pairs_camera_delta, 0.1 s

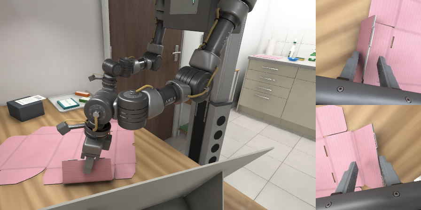R -272 17 934, -29 92 26, -18 -32 93, 43. L -209 179 572, -32 84 43, -12 -49 87, 36. Base. Camera 468, 6 -92 -40

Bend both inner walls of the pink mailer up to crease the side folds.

R: position x=+1 y=-1 z=+3 rotation rx=-2.2 ry=-1.7 rz=+2.3 grip=-23 | L: position x=+1 y=+1 z=-2 rotation rx=+1.0 ry=-0.8 rz=+2.7 grip=-17 | base forward=+0 left=+0 turn_left=+0.0
